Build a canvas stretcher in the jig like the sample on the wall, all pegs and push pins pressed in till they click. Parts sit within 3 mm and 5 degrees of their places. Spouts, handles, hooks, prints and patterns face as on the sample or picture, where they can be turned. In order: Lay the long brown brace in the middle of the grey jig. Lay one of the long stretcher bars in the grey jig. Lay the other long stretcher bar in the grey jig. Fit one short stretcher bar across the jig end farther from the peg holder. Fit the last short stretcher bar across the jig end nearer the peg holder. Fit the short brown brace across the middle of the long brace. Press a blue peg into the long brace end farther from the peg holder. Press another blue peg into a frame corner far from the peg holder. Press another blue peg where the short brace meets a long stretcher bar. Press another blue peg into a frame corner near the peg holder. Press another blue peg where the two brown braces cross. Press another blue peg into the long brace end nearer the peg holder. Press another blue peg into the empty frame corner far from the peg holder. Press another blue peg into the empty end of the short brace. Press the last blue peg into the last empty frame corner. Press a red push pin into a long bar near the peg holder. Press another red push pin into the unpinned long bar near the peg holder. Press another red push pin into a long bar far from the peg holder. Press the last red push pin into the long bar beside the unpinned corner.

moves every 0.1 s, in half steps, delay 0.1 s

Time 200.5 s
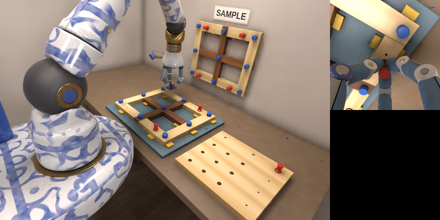C531 R513589452500600500575500566006t500489646i508505646m489506646e488485386

R497514505
R497518505
R498518502
R500516500
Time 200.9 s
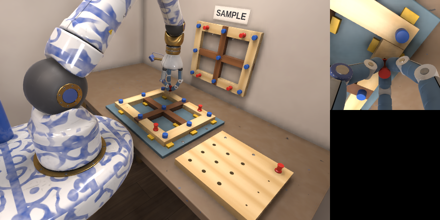C531 R513591453500600500575500566006t500489646i508505646m489506646e488486388

R502514500
hold
R500506500
hold
